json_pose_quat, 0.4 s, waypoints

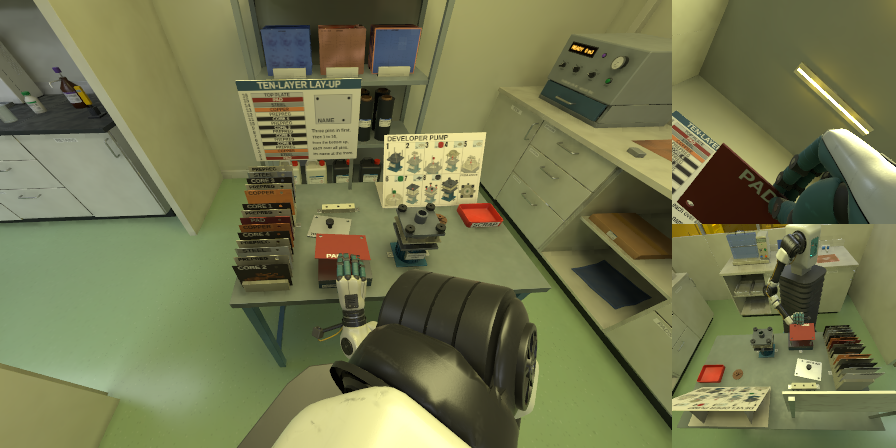R 274 -395 146, 66 -75 6, 3 11 99, 0, tips 16 42 123, 20 54 126, 5 53 124, -13 51 121, -27 50 109. Base. Head -52 46. Camera 39 -68 706, 43 -55 -72, -78 -62 0
{"arm": {"position": [0.274, -0.395, 0.146], "rotation": [0.692, 0.629, 0.272, 0.227], "gripper": 0.000, "thumb": [0.016, 0.042, 0.123], "index": [0.020, 0.054, 0.126], "middle": [0.005, 0.053, 0.124], "ring": [-0.013, 0.051, 0.121], "little": [-0.027, 0.050, 0.109]}, "base": [0.000, 0.000, 0.000], "head": [-0.902, 0.799]}

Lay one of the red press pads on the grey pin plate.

{"arm": {"position": [0.264, -0.398, 0.130], "rotation": [0.697, 0.613, 0.285, 0.238], "thumb": [0.019, 0.075, 0.104], "index": [0.019, 0.031, 0.115], "middle": [0.004, 0.045, 0.120], "ring": [-0.012, 0.049, 0.120], "little": [-0.027, 0.051, 0.110]}}
